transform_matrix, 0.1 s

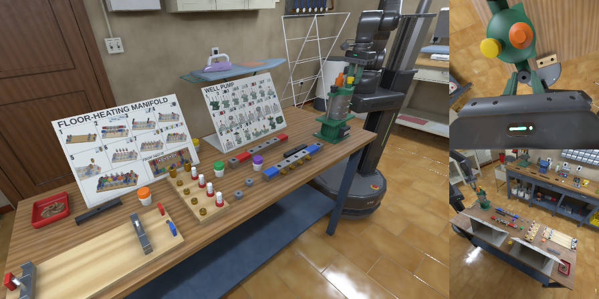R 375 256 1037, 0 0 -100, 14 -99 0, 27. Base. Camera 1131 1086 1297, -16 -84 -52, -98 21 -4
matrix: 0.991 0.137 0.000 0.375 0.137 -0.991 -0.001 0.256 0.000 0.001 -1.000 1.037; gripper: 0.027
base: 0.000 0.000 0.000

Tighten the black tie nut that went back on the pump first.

matrix: 0.940 -0.341 0.000 0.376 -0.341 -0.940 -0.002 0.256 0.001 0.002 -1.000 1.036; gripper: 0.000
